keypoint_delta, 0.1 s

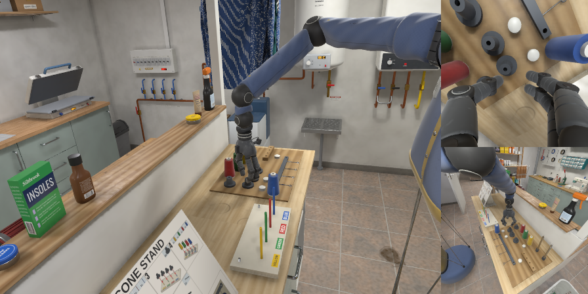R 69 658 1204, 1 100 0, 49 0 -87, 43, tips 0 -34 176, 15 32 178, -15 32 178. Base. Camera 1600, -3 39 92, 100 7 0

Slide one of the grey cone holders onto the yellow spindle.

R501500515503499497498499504t500500500i500500500m500499500 B500500500
